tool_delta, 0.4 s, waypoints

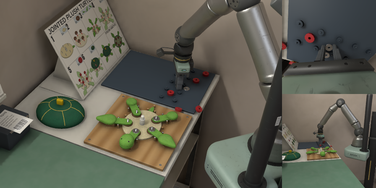R 220 1094 1506, 1 100 0, -8 0 100, 22. Base. Camera 1104, 4 61 79, 100 -6 0

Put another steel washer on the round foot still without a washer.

R539460460500500511478 B500500500
